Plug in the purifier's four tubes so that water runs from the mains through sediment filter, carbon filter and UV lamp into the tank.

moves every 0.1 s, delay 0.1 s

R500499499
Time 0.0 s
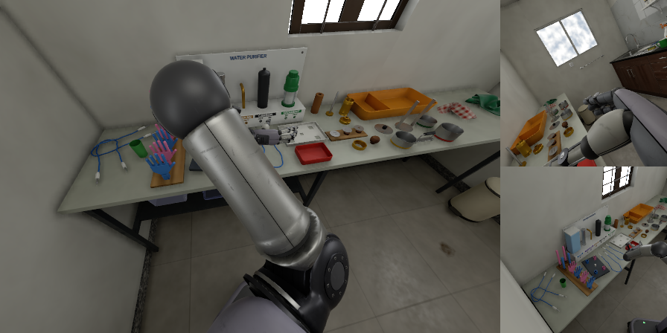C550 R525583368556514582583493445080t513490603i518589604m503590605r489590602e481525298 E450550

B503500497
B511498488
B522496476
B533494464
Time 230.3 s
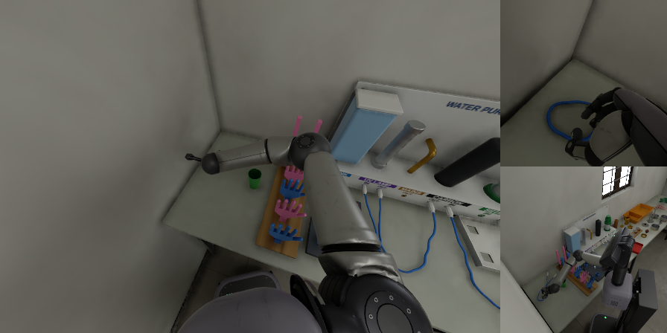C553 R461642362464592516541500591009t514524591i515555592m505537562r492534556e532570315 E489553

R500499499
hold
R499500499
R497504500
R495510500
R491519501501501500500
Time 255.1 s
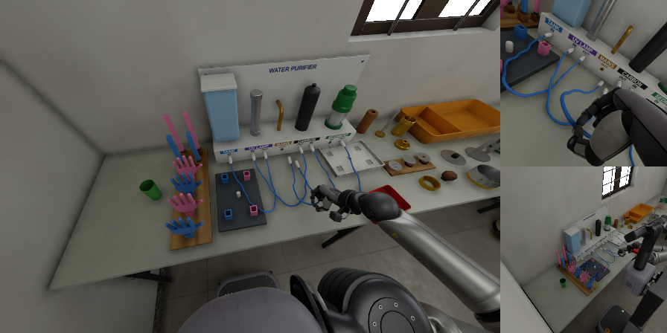C553 R552632311467594495483500599000t515527591i516541592m506538553r492536548e602581223 E489553

R502526486
R502525486500500498500
R501525486
R501525486500500498500e499495495
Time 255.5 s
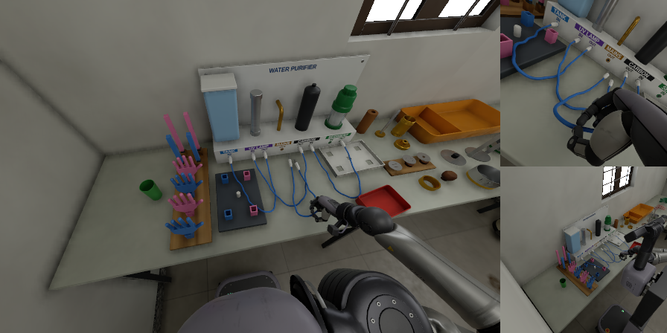C553 R553641306469595495483500599000t515527591i516541592m506538553r492536548e601581219 E489553

R501525487e501492500
R501525487500500498500e502491503
R501521489e502492505
R501516491e502493503
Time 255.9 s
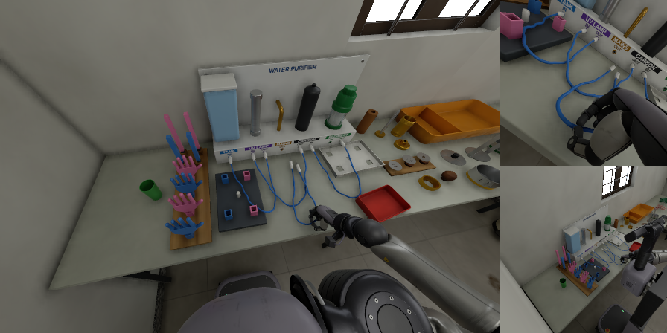C553 R553649301470595495483500599000t515527591i516541592m506538553r492536548e601579219 E489553

R500509495
hold
hold
R499500500
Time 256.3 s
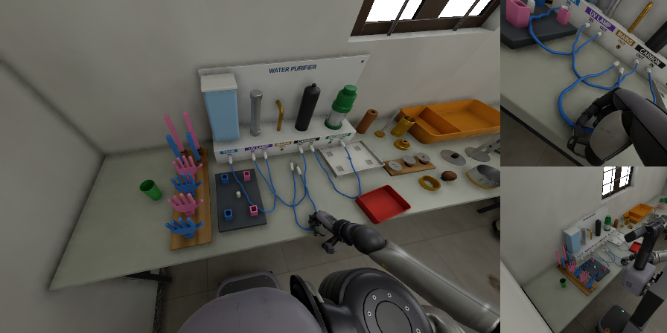C553 R554654299471596495483500599000t515527591i516541592m506538553r492536548e601577219 E489553

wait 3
R499500501
R499500502
hold
hold
R498500501
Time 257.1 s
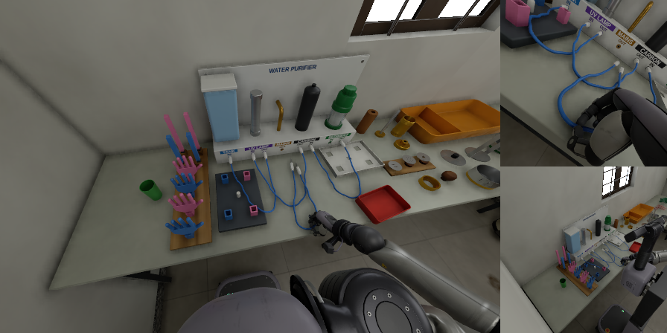C553 R554654299471596495483500599000t515527591i516541592m506538553r492536548e601578220 E489553

hold
hold
hold
Rt500505497i501496496m500500501
Rt500500499i500504499m500499504r500499503
